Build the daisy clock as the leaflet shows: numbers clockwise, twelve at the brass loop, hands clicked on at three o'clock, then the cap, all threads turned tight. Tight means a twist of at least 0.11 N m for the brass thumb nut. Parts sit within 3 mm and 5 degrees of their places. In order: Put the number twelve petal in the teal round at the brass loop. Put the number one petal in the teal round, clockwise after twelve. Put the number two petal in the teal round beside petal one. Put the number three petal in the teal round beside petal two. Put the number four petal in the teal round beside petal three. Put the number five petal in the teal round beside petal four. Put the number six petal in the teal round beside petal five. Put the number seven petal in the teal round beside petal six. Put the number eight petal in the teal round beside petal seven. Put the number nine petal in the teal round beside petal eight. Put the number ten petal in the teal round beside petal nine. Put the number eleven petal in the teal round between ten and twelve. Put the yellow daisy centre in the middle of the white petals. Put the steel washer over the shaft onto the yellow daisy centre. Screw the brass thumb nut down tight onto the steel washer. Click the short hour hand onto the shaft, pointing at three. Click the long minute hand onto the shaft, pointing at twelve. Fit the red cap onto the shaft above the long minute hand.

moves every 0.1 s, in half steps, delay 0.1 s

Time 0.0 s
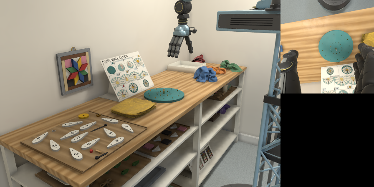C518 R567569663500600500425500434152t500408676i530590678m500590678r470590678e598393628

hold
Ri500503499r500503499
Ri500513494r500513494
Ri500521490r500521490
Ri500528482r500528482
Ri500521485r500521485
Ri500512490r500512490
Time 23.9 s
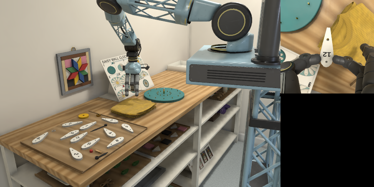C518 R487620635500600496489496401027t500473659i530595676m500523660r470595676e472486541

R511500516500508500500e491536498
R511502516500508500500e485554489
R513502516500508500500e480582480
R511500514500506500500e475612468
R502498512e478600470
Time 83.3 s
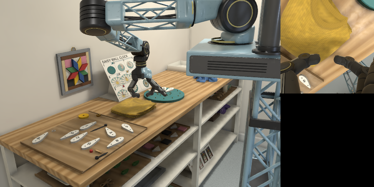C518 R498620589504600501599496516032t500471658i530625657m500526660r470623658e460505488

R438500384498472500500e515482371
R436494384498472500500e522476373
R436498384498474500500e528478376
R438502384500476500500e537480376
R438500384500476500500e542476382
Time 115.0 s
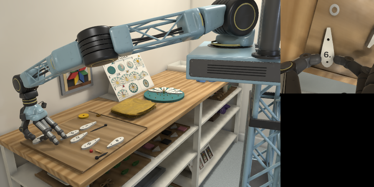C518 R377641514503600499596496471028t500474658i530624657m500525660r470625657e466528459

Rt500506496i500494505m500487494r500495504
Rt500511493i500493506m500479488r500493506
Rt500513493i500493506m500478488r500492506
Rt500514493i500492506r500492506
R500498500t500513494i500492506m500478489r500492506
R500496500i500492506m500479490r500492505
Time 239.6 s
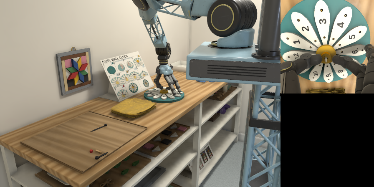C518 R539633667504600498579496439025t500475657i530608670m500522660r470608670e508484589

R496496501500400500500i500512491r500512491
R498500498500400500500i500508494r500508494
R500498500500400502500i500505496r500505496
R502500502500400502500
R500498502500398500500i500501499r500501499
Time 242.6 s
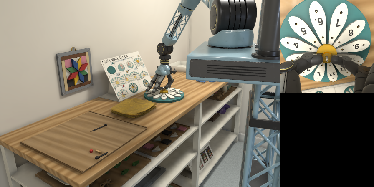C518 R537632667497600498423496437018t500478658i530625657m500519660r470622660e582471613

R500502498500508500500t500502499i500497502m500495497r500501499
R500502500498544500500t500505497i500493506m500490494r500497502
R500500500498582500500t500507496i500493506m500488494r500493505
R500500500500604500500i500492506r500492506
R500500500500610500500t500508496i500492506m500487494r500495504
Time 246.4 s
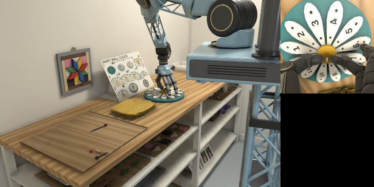C518 R538633667502600497555496416021t500475658i530595676m500520660r470597676e511482591

Ri500516491r500517490
Ri500521487r500519488
Rr500515489
Ri500510494r500511491
R500500498500476500500i500506496e516486507
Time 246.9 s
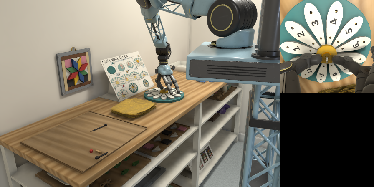C518 R538633667502600497555496416024t500475658i530616663m500523660r470618662e511482591

R500498498500438500500i500506496r500504496
R500496500500410502500i500505496r500502498
R498498500500400502500
R500498500500400500500
R500500500500402500500
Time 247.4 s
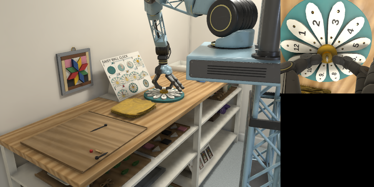C518 R537633667503600499594497466024t500475658i530625657m500523660r470624657e518476594

R500498500500402500500r500501500
R502500500500400500500
R500498500502398502500
R500498500500398502500
R500498500500396500500
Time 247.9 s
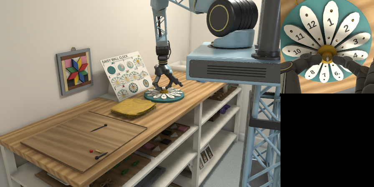C518 R538633667503600502579496561024t500475658i530625657m500523660r470625657e531468599

R500500500500392500500
R500500500500388500500
R500498500500388502500
R500498500500388502500
R500500500500388500500
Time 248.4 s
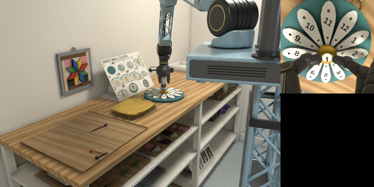C518 R537632668500600504501496600024t500475658i530625657m500523660r470625657e544465603

R500500500500386500500
R500500500500386500500
R502500500500388502500
R500500498500388502500
R500500500500388500500
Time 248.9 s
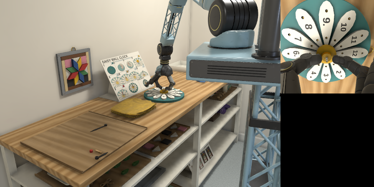C518 R537633667497600502415496553024t500475658i530625657m500523660r470625657e561465608

R500498500500388500500
R500498500500390500500
R502500498500392500500
R502502498498394500500
R500500500500394500500
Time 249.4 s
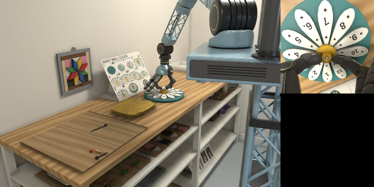C518 R537633667497600499410496457024t500475658i530625657m500523660r470625657e577469612

R500498502500396500500
R500500498500396500500
R500502498500398500500
R500500500500400500500
R500500500500430500500
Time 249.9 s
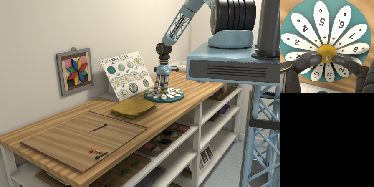C518 R537633667500600496491496400024t500475658i530625657m500523660r470625657e590476614

hold
hold
R500500498
R500500498500500500500t500501500m500499500
Rt500505500m500495500
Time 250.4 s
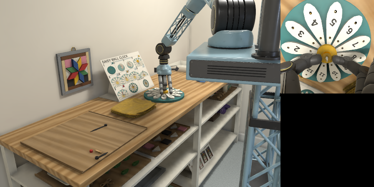C518 R537633667500600496504496400024t500475658i530625657m500523660r470625657e591477615

hold
R500502500m500495500
Rt500500499m500499499
Rt500501498i500498502m500496497r500498501
R500500498500504500500t500504497i500495505m500492495r500495505
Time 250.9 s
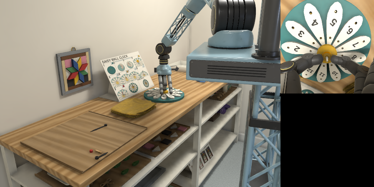C518 R537633667500600496504496400018t500478658i530625657m500518660r470625657e591477615

R500500498500534500500t500507497i500491508m500489494r500493506e498498500
R500500498500572500500t500507497i500491507r500492506
R500500498500596500500t500508497i500492506m500488495r500492506
R500500498500602500500i500492506r500492506
R500500498498604500500i500492505r500492505
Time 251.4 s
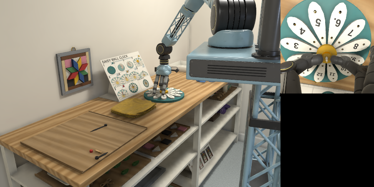C518 R537633667498600497454496411017t500477658i530614666m500518660r470615665e588475614

R500500500498604500500i500492505r500492505
R500500500500606500500i500494504r500492505
R500500500500606500500t500508496i500493504r500492505
R500500500500608500500m500488494r500492505
R500502500500610500500i500497502r500493504
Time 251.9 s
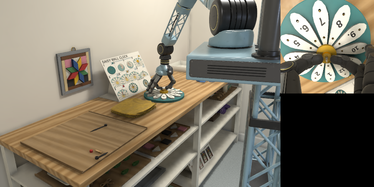C518 R537633667496600499401496486016t500478658i530603673m500517660r470603673e576469612

R500502500500612500500i500497501
R500500498498612500500
R500502498498612500500
R500502498500612498500i500497501
R500502498500612498500i500496502r500499500
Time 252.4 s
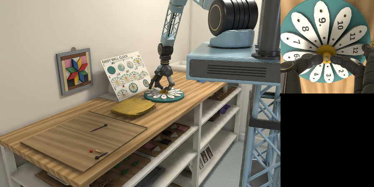C518 R537633668496600503435496576016t500478658i530599674m500518660r470598675e561465609

R500502498500610498500
R500502498500610500500
R500502498500612500500r500498501
R500502498498612498500
R499502496498612498500
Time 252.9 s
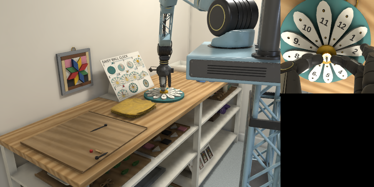C518 R538633668500600504530496595016t500478658i530595676m500518660r470596676e544465604

R499502496500612498500
R499502496500610500500
R499502496500606500500
R499502496498604498500
R499502496498602498500
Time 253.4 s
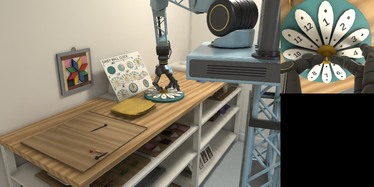C518 R538633668503600501596497527016t500478658i530595676m500518660r470595677e527470598

R499502496500600498500
R500502498500598500500
R500502498500598500500e458532482
R498502498500596500500
R498502498500582498500
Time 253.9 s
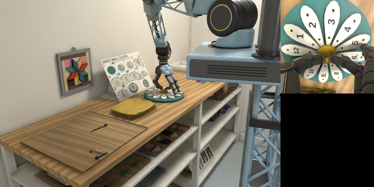C518 R538633667503600498581497441016t500478658i530595676m500517660r470595677e516477593

R498502498498546500500
hold
R500502498500500500500
hold
hold
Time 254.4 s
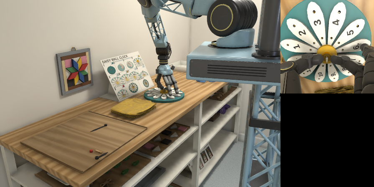C518 R538633667502600497560497420016t500478658i530595676m500517660r470595677e512481592

Rt500505498m500493497
Rt500501500m500499500
Rt500499500m500501500
hold
Rt500498500m500502500
Rt500498500
Rt500496500m500504500
Rt500497500i500508496r500509496
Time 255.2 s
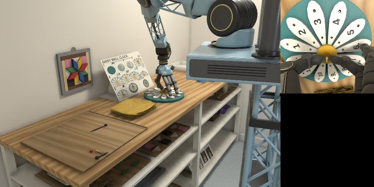C518 R538633667502600497561496421020t500476658i530595676m500519660r470595677e512481592

Rt500499500i500517491r500517491
Ri500517490r500521487
Ri500516489r500517488
Ri500512491r500514489
R500500500500486500500i500512491r500510492e511492506
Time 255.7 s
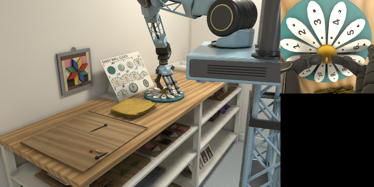C518 R538633667502600497561496421024t500475658i530612667m500522660r470614666e512481592

R500498500500448500500i500508493e534474516
R500498500500416500500i500505496
R500496500500402500500r500501499
R498500498500402500500
R498498500500400502500
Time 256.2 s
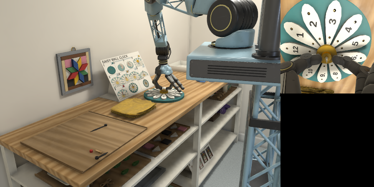C518 R538633667504600498592496460024t500475658i530625657m500522660r470624657e519476595

R500498500500398502500
R500498502500396500500r500502498
R500498500502394500500
R500500500500392500500
R500498500500390502500
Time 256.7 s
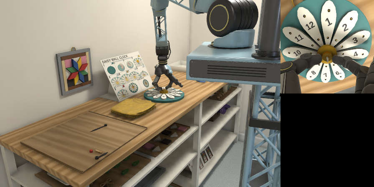C518 R537633667504600502587496550024t500475658i530625657m500522660r470623659e530469599

R500500500500388502500
R500500500500388502500
R500498500500386500500
R500498500500386500500
R500500498500388500500
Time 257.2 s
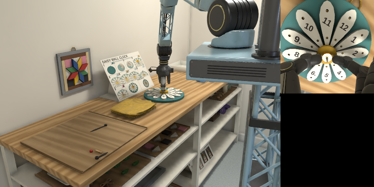C518 R537633667500600504493496600024t500475658i530625657m500522660r470623659e550464605

R500500500500388500500
R500500500500388502500
R500500500498388502500
R502500500498388500500e577514519
R500500500500386500500
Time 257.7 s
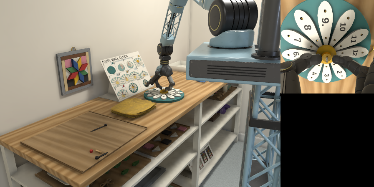C518 R537633667497600502417496555024t500475658i530625657m500522660r470623659e564465609

R500500498500388500500
R502500498500390502500
R500500498500392502500
R502500500500396500500
R500500500500398500500
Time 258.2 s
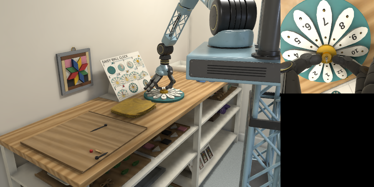C518 R537633667496600498414496450024t500475658i530625657m500522660r470623659e583471613

R500500500500398500500
R500500500500402500500
R500500498500434500500
hold
hold
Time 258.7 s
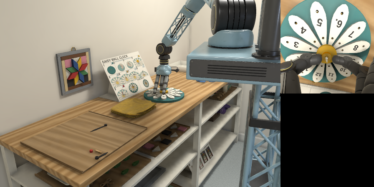C518 R537633667499600496470496405024t500475658i530625657m500522660r470623659e590476614

R502500500
R502500500500500500500
R500500500
Rt500503500m500497500r500502498
R500500500t500505500m500495500
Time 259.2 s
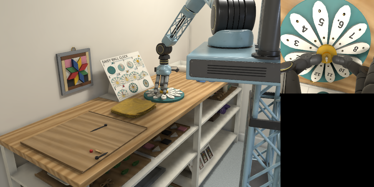C518 R537633667499600496472496404024t500475658i530625657m500522660r470623659e590476614

R500502502t500505500m500495500
Rt500504500m500495500
Rt500500499m500498499r500502498
Rt500503498i500497503m500493496r500499500
R500500498500518500500t500505496i500493506m500489493r500495504
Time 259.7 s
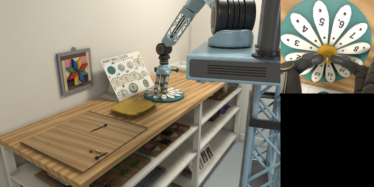C518 R537633667499600496472496404017t500478658i530625657m500519661r470621660e590476615

R500500500500556500500t500506496i500491508m500488493r500493506e487488496
R500500500500588500500t500508496i500492507m500487493r500494505
R500500500500600500500i500492506r500495503
R500500500500604500500i500492506r500495503
R500500500500606500500i500494504r500497502
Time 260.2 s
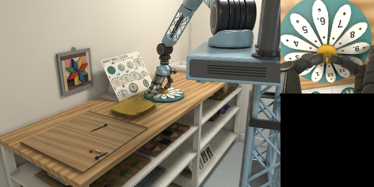C518 R537633667497600498416496447017t500478658i530612667m500518660r470607671e582471613

R500500500500608500500i500495504
R500500500500608500500
R500500500500608500500
R500500500500610500500
R500500500500612500500
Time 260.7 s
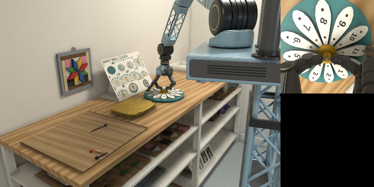C518 R537633667496600501405496531017t500478658i530606672m500518660r470605672e571467611

R500500500498614500500
R500500500500614500500
R500500500500614500500
R500500500500614498500
R500500500500614498500
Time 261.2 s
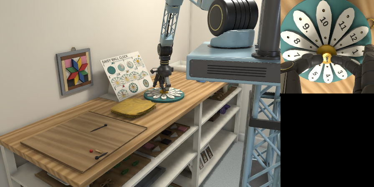C518 R537633668498600504478496598017t500478658i530605672m500518660r470606672e554465607

R500500500500612498500
R500500500500612500500
R500502500500614500500
R500502498500612498500
R500502498500610498500
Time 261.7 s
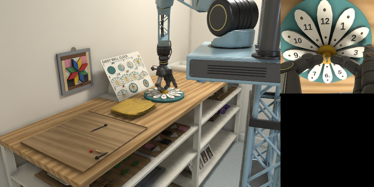C518 R538633667502600502572497569017t500478658i530605672m500518660r470606672e537467602

R500502498500608498500e447522480
R500502500500606498500
R500502500500602498500
R500502500500600498500
R500502500500600500500
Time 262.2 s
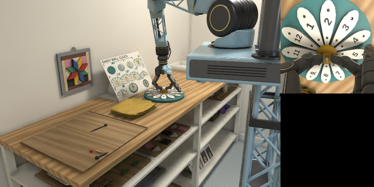C518 R538633667503600499596496472017t500478658i530605672m500518660r470606672e521474596

R500502498500600500500e453534481
R500502498500596498500
R500502500500566498500
R500502500500528500500
hold
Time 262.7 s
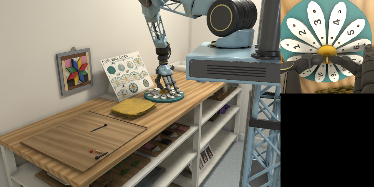C518 R538633667502600497559497419017t500478658i530605672m500518660r470606672e513480592

hold
Rt500505498m500492496r500501499
Rt500501500i500501500m500498500r500501500
Rt500499500m500501500
Rr500502499
Rt500498500m500502500
